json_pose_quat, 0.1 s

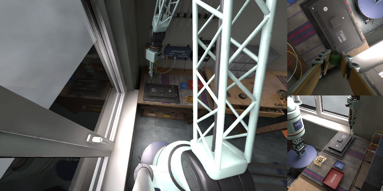R 713 194 249, 0 0 -100, -79 61 0, 30. Camera 49 217 882, 54 5 -84, 9 -100 0
{"arm": {"position": [0.713, 0.194, 0.249], "rotation": [0.001, 0.443, -0.896, 0.000], "gripper": 0.030}}

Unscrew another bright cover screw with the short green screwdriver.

{"arm": {"position": [0.713, 0.194, 0.246], "rotation": [0.001, 0.295, -0.955, 0.000], "gripper": 0.000}}
